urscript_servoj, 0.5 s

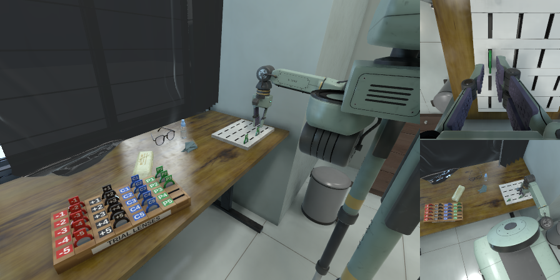R joints 102 96 -83 99 -83 96 -87, 540 -408 85, 0 0 -100, 99 -10 0, 18. Torso joints 578. Base. Camera 237 523 451, 49 -75 -44, -83 -55 2
servoj([1.7839, 1.6695, -1.4421, 1.7278, -1.4544, 1.6807, -1.5104])
rq_move(217)
set_torso([0.578])
set_base([0.000, 0.000, 0.0000])

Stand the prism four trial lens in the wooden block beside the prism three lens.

servoj([1.7851, 1.6417, -1.4719, 1.7320, -1.4774, 1.6570, -1.5124])
rq_move(255)
set_base([0.000, 0.000, 0.0001])
